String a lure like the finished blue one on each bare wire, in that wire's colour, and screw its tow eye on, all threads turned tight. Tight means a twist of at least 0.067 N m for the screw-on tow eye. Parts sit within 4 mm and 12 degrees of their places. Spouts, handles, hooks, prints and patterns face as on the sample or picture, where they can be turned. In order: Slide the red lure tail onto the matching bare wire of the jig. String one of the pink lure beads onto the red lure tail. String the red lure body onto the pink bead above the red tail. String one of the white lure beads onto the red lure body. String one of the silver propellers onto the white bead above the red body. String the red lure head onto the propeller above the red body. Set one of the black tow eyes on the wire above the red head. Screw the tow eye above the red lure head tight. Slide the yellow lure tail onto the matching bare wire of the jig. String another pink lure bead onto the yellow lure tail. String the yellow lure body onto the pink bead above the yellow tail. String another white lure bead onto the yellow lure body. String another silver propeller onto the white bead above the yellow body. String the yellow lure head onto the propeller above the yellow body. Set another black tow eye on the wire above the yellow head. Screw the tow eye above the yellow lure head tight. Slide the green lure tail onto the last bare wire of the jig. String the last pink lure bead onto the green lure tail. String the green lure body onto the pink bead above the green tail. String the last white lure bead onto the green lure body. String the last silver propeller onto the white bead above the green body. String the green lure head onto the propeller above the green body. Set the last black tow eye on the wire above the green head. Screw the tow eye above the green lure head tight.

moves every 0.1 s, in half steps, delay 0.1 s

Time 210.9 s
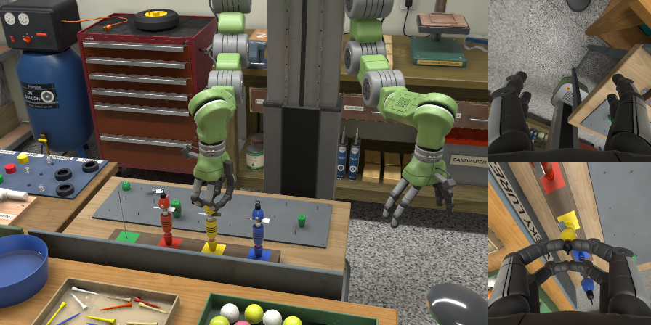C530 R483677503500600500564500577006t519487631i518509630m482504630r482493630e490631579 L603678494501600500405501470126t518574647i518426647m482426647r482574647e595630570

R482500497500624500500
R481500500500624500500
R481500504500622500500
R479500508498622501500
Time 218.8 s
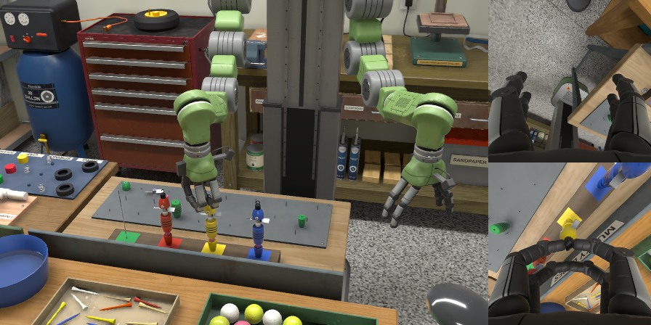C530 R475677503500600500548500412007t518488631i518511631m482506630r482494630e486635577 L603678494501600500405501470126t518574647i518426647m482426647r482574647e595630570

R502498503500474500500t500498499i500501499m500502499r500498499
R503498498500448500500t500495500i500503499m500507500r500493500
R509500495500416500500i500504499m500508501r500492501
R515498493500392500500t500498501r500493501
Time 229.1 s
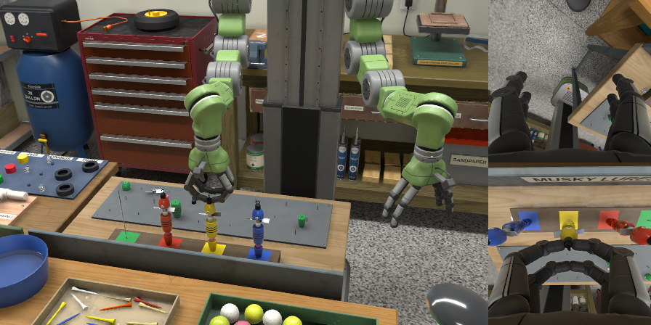C530 R481677510500600501404500529006t518488630i518510630m482506629r482494630e489627586 L603678494501600500405501470126t518574647i518426647m482426647r482574647e595630570

R514496489498622501500t501515491i500478485m500480486r500520486
R511496487498624501500m500481487
R506496482498624501500
R500496481499624498500
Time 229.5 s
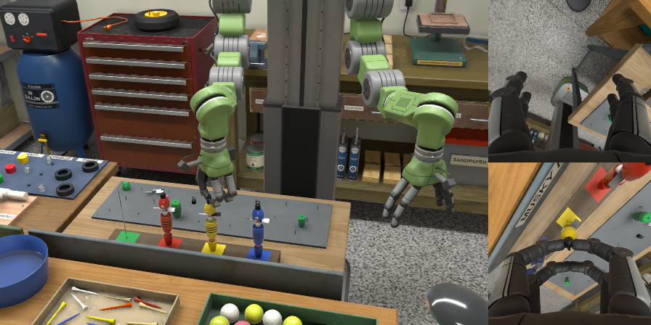C530 R484677508500600501460499591006t519488631i518510631m482505629r482495629e490630583 L603678494501600500405501470126t518574647i518426647m482426647r482574647e595630570

R494496483497624499500
R490498483498624501500
R484498486500626500500
R482496490500624500500
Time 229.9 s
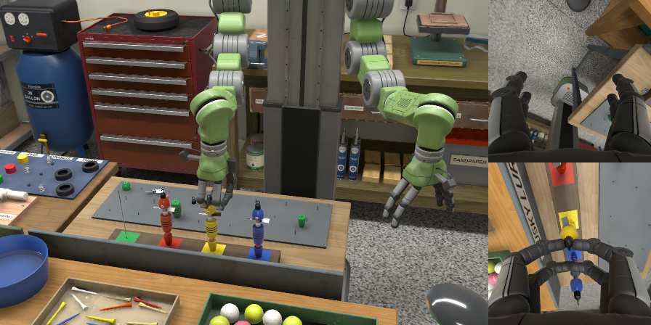C530 R485677503500600500545500589006t519488631i518510631m482505629r482495629e490631579 L603678493501600500405501470126t518574647i518426647m482426647r482574647e595630570

R478498495500624500500
R477498497498620501500
R479496504498604501500
R483496506500582500500
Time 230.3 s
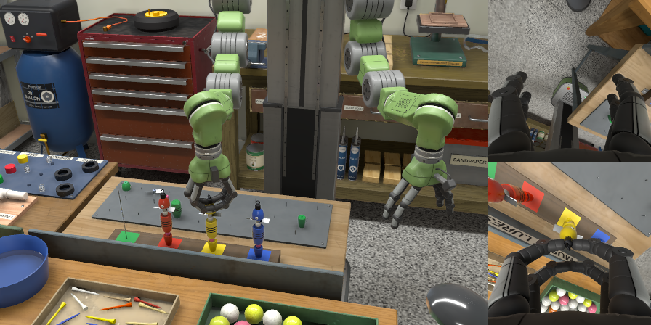C530 R481677500500600500597500524006t519488631i518510631m482505629r482495629e488631576 L603678493501600500405501470126t518574647i518426647m482426647r482574647e595630570

R484496508500570500500
R485496509500568500500
R486496511501568502500
R487498513501568502500
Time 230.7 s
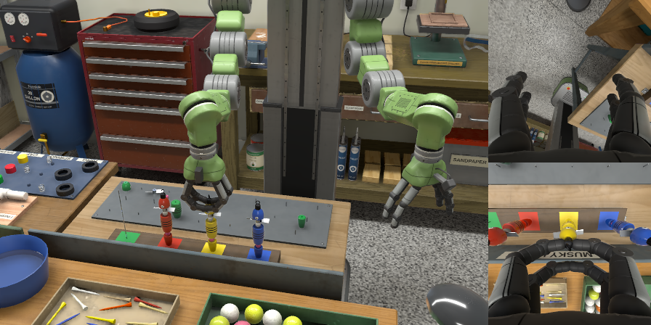C530 R479677500501600500596499473007t519488631i518511631m482505629r482495629e487632576 L603678493501600500405501470126t518574647i518426647m482426647r482574647e595630570

R487498513500568500500
R488498514500568500500
R488498514498568501500
R488498514498568501500
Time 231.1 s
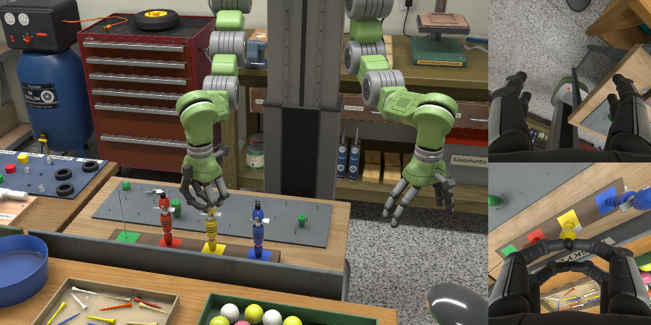C530 R477677502500600500572500431006t519488631i518511631m482505629r482495629e486633576 L603678494501600500405501470126t518574647i518426647m482426647r482574647e595630570

R489496513500568500500
R490498515500568500500
R490498515500568500500
R490498515501562502500t499514489i501477483
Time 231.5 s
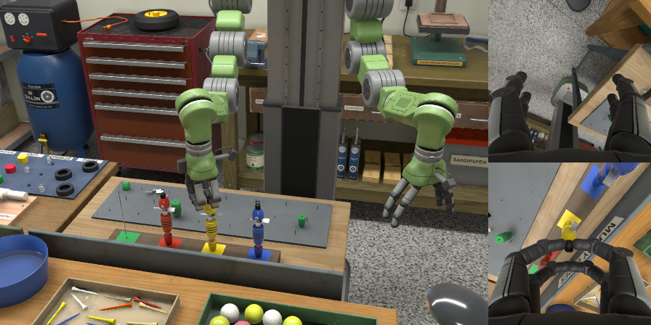C530 R476677504500600499532499405006t519489631i518511632m482505629r482495629e486636578 L603678494501600500405501470126t518574647i518426647m482426647r482574647e595630570

R490498511503540501500i501477483
R489498509500516500500i501477483
R490498506500504500500i501477483
Rt501514490i501477483
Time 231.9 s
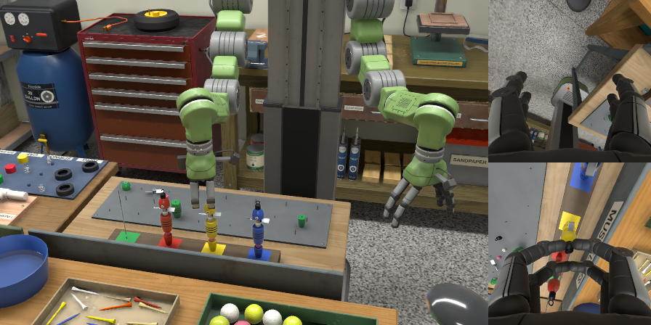C530 R476677505500600499508500400006t518489631i518511632m482505629r482495629e486637579 L604678494501600500405501470126t518574647i518426647m482426647r482574647e595630570

Ri501477483
Rt501511493i501481488m500485491r500515490
R490500506t500504498i500493497m500494497r500506497
Rt499499500i500501500m500500501r500500501
Rt499498500m500501500r500499500
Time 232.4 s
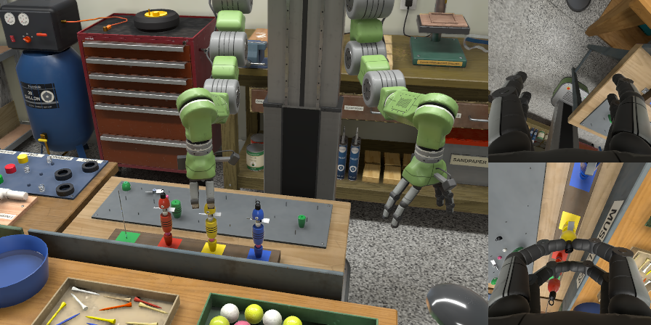C530 R476677505499600500508500400007t519489631i518511632m482505629r482494630e486637579 L603678494501600500405501470126t518574647i518426647m482426647r482574647e595630570

Rt500498500i500502500m500502499r500499499
Rt500497500i500501500m500502499r500498499
R498494504t500495500i500504499m500507500r500493500
R502478503t500490500i500510498m500513500r500487500
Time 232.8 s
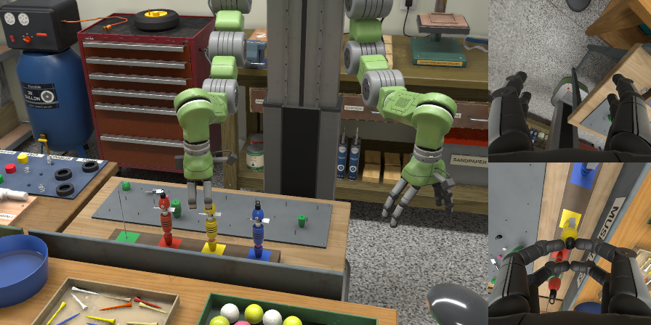C530 R474677505499600500508500400013t518486631i518515633m482508629r482492630e486636579 L603678494501600500405501470126t518574647i518426647m482426647r482574647e595630570

R506458506499498498500t500488501i500513498m500516501r500483501
R517442516499492498500t500492501i500509499
R528436527500484500500t500496500
R548454544501480502500t500500499m500503500
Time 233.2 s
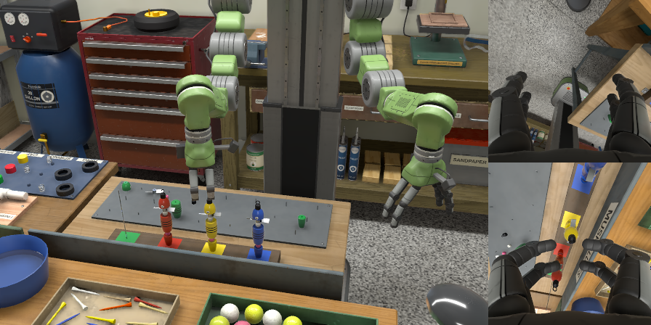C530 R477668507500600499511499401036t518474632i518526631m482523630r482476631e486634578 L603678494501600500405501470126t518574647i518426647m482426647r482574647e595630570

R565480557501478502500m500502500
R583520560502474499500
R596550554502470499500i500499500
R602576545502468499500
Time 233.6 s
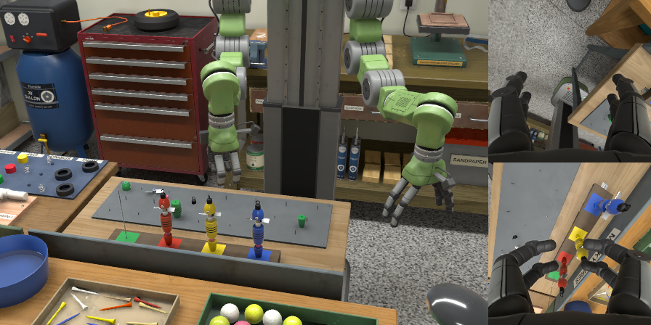C530 R491667517500600500528500404036t518474631i518526631m482526630r482474631e492631588 L603678494501600500405501470126t518574647i518426647m482426647r482574647e595630570

R599586536502468499500
R597594532502468499500
R593594530499470498500
R590594529499470498500
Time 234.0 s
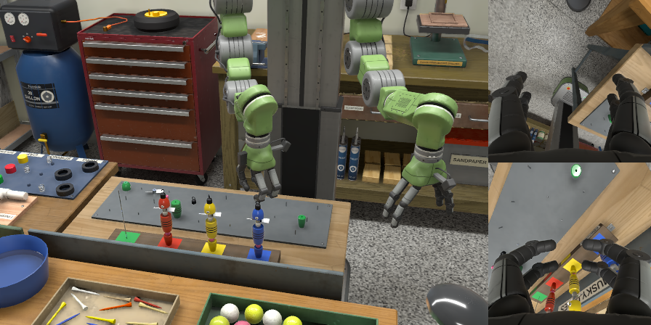C530 R512686524499600501549501413035t518474631i518525631m482526630r482474631e500645596 L603678493501600500405501470126t518574647i518426647m482426647r482574647e595630569

R588590529499470498500
R580580528499474498500
R568566524499478498500
R551548518499484498500
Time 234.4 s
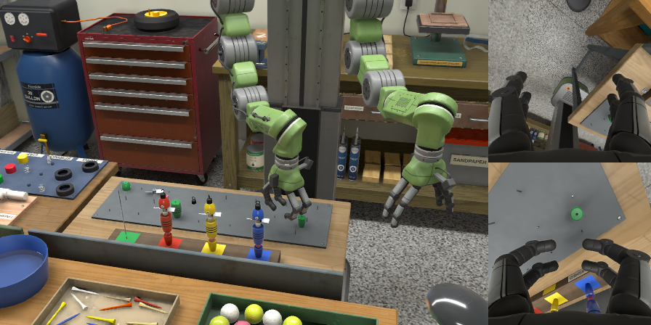C530 R530703530499600500566501424035t518474631i518525631m482526630r482474631e506652602 L603678494501600500405501470126t518574647i518426647m482426647r482574647e595630570

R534532514499490498500
R520516509
R510508508499498498500
R503502505
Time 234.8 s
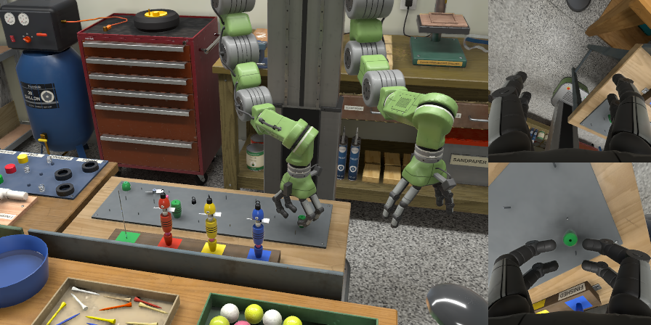C530 R537710532500600500570500429035t518474631i518525631m482526630r482474631e509654604 L603678494501600500405501470126t518574647i518426647m482426647r482574647e595630569

hold
hold
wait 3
R498512501t500503500i500497500m500497500r500503500
R500524500t500509500i500492500m500492500r500509500
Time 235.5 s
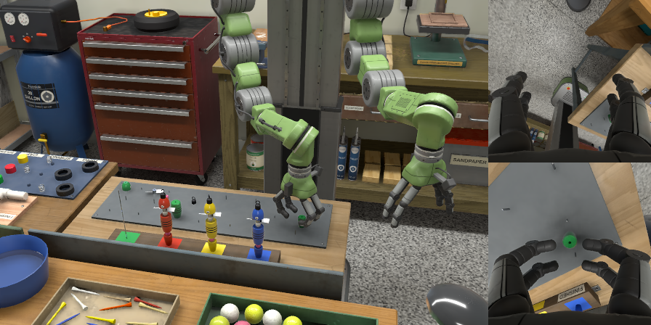C530 R537710532500600500571500429035t518474631i518525631m482526630r482474631e509654604 L603678494501600500405501470126t518574647i518426647m482426647r482574647e595630569

R498522501t500512500i500488500m500488500r500512500
R499512503i500489500m500489500r500511500
Rt500506500i500495500m500495500r500505500
Rt500495499i500498499m500500499r500501499
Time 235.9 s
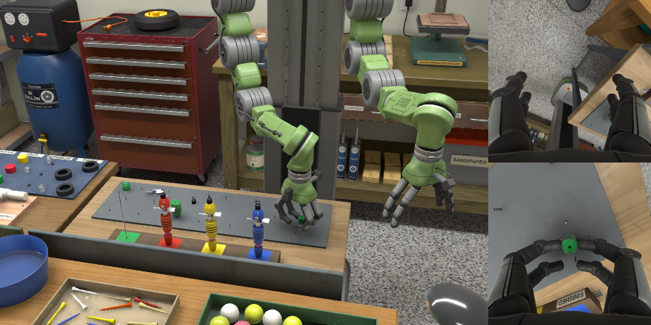C530 R537714532500600500570500429017t518484631i518517631m482516631r482485631e509654604 L603678494501600500405501470126t518574647i518426647m482426647r482574647e595630569

Rt500497498i500495497m500498498r500503498
Rt500500497i500491495m500494497r500506496
Rt500505497i500491496m500492496r500508496
R498496501i500494497
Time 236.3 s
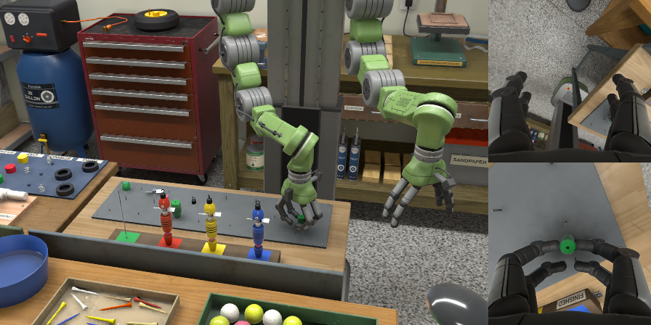C530 R537714532500600500571500429017t518481630i518514630m482513629r482489629e509654604 L603678494501600500405501470126t518574647i518426647m482426647r482574647e595630569

R497482502t500508497i500491497m500494498r500506498
R491462501
R474440499
R451424497i500490496
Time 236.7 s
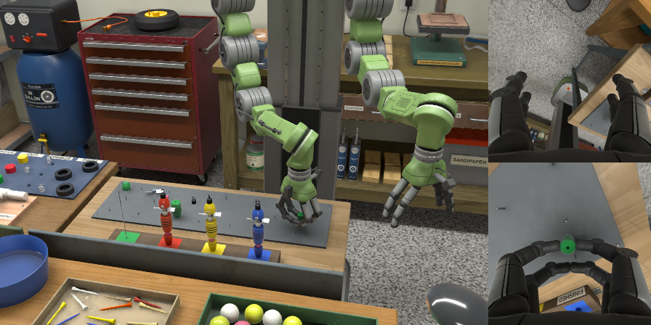C530 R537711532500600500571500429016t518483630i518514630m482507627r482494627e508654604 L603678494501600500405501470126t518574647i518426647m482426647r482574647e595630569

R425416492
R405418490500498500500
R389426487
R382434487
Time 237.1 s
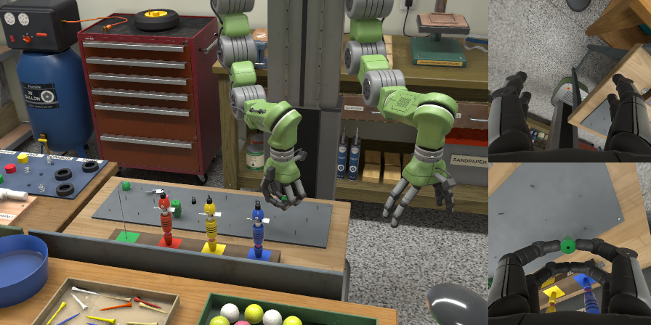C530 R523695530501600499571499430016t518483630i518514631m482507627r482494627e504652603 L603678494501600500405501470126t518574647i518426647m482426647r482574647e595630569

R380440487
R377446486501498502500
R375450487
R374452485
